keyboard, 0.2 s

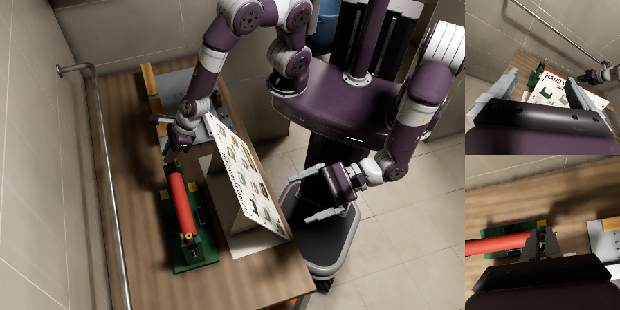R -229 960 726, -47 88 -12, -28 -2 96, 16. L 143 826 485, -92 32 -22, -32 -34 88, 94. Base. Camera 1170, -2 80 60, 100 3 0

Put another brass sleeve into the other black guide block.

R> d1 s1 x4
